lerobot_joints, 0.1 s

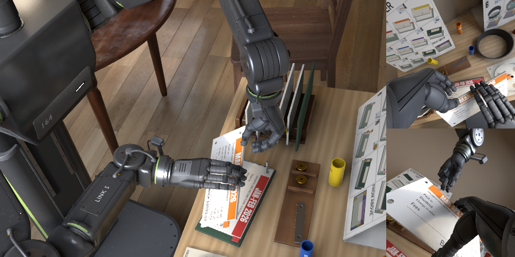R joints 66 31 -101 123 -22 -77 107, 497 18 156, 62 32 -72, 74 8 67, 81, tips 13 -17 99, 18 98 99, 3 98 100, -11 97 98, -24 91 83. L joints 117 20 -124 79 121 -73 76, 537 70 235, -53 -30 -79, -70 -38 61, 14, tips 13 -27 104, 20 -53 106, 5 -53 105, -9 -34 54, -18 -32 49. Torso joints 688. Base. Camera 777 -466 915, -39 57 -72, 88 46 -12
{"right_j1.pos": 66.2, "right_j2.pos": 31.3, "right_j3.pos": -101.4, "right_j4.pos": 122.9, "right_j5.pos": -22.3, "right_j6.pos": -76.6, "right_j7.pos": 106.9, "right_grip.pos": 100, "right_thumb_x.pos": 12.6, "right_thumb_y.pos": -17.3, "right_thumb_z.pos": 99.3, "right_index_x.pos": 17.7, "right_index_y.pos": 98.0, "right_index_z.pos": 99.2, "right_middle_x.pos": 3.3, "right_middle_y.pos": 97.6, "right_middle_z.pos": 100.0, "right_ring_x.pos": -10.8, "right_ring_y.pos": 97.3, "right_ring_z.pos": 98.4, "right_little_x.pos": -23.6, "right_little_y.pos": 90.8, "right_little_z.pos": 83.4, "left_j1.pos": 116.6, "left_j2.pos": 19.6, "left_j3.pos": -123.8, "left_j4.pos": 79.5, "left_j5.pos": 120.8, "left_j6.pos": -72.8, "left_j7.pos": 76.5, "left_grip.pos": 17, "left_thumb_x.pos": 12.9, "left_thumb_y.pos": -26.5, "left_thumb_z.pos": 104.1, "left_index_x.pos": 19.9, "left_index_y.pos": -52.5, "left_index_z.pos": 105.6, "left_middle_x.pos": 5.1, "left_middle_y.pos": -52.7, "left_middle_z.pos": 104.7, "left_ring_x.pos": -8.5, "left_ring_y.pos": -34.0, "left_ring_z.pos": 54.4, "left_little_x.pos": -17.7, "left_little_y.pos": -32.4, "left_little_z.pos": 49.3, "t1.pos": 688.1, "forward.pos": 0.0, "left.pos": 0.0, "turn_left.pos": 0.0}

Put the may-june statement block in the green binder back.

{"right_j1.pos": 64.5, "right_j2.pos": 27.2, "right_j3.pos": -95.8, "right_j4.pos": 121.3, "right_j5.pos": -10.1, "right_j6.pos": -80.3, "right_j7.pos": 99.0, "right_grip.pos": 100, "right_thumb_x.pos": 12.4, "right_thumb_y.pos": -9.7, "right_thumb_z.pos": 101.9, "right_index_x.pos": 17.5, "right_index_y.pos": 92.3, "right_index_z.pos": 101.2, "right_middle_x.pos": 3.3, "right_middle_y.pos": 96.7, "right_middle_z.pos": 99.9, "right_ring_x.pos": -10.7, "right_ring_y.pos": 95.7, "right_ring_z.pos": 99.2, "right_little_x.pos": -23.6, "right_little_y.pos": 90.8, "right_little_z.pos": 83.3, "left_j1.pos": 121.0, "left_j2.pos": 29.2, "left_j3.pos": -128.0, "left_j4.pos": 90.1, "left_j5.pos": 110.7, "left_j6.pos": -66.7, "left_j7.pos": 75.0, "left_grip.pos": 17, "left_thumb_x.pos": 12.8, "left_thumb_y.pos": -26.6, "left_thumb_z.pos": 104.1, "left_index_x.pos": 19.9, "left_index_y.pos": -52.5, "left_index_z.pos": 105.6, "left_middle_x.pos": 5.1, "left_middle_y.pos": -52.7, "left_middle_z.pos": 104.7, "left_ring_x.pos": -8.5, "left_ring_y.pos": -34.1, "left_ring_z.pos": 54.5, "left_little_x.pos": -17.3, "left_little_y.pos": -32.3, "left_little_z.pos": 49.3, "t1.pos": 689.0, "forward.pos": 0.0, "left.pos": 0.1, "turn_left.pos": 0.0}
